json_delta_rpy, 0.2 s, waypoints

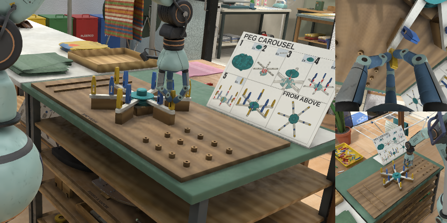R 488 -16 940, 7 2 -100, 100 -2 7, 7, tips 0 -7 144, 13 5 147, -12 5 146. Base. Camera -295 -907 1302, 62 71 -32, 77 -63 8

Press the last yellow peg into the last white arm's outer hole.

{"arm": {"position": {"x": -2.3, "y": -0.2, "z": 0.9}, "rotation": {"roll": 0.0, "pitch": 0.1, "yaw": 0.0}, "grip": 0.00, "thumb": {"thumb_x": 0.0, "thumb_y": 10.9, "thumb_z": -6.1}, "index": {"index_x": -22.1, "index_y": -10.0, "index_z": -13.2}, "middle": {"middle_x": 22.1, "middle_y": -10.1, "middle_z": -13.3}}}
